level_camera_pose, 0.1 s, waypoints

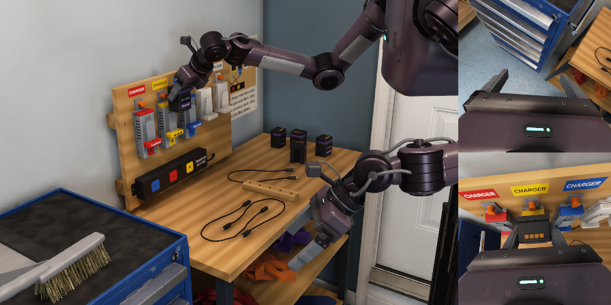R -164 356 1369, -55 74 39, 58 0 82, 56. L 112 497 748, -64 76 7, 9 -1 100, 110. Base. Camera 719, -1 37 93, 100 3 0
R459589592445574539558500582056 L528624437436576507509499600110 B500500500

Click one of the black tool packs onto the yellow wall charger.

R456590594444574538557500582046 L528624437436577507509499600110
